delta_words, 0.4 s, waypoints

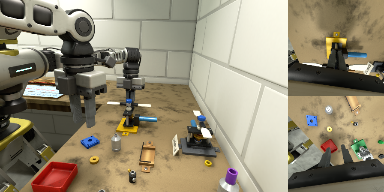R -140 190 355, 0 100 0, 89 0 -46, 32. L -51 271 657, -1 99 -10, 96 -2 -29, 6. Base. Camera 1210, 1 33 94, 100 -3 0

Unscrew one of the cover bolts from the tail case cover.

R right 1 down 1 tipaway 0 L right 1 down 4 away 3 tipaway 1 ccw 56 tipleft 6 close 5 B500500500
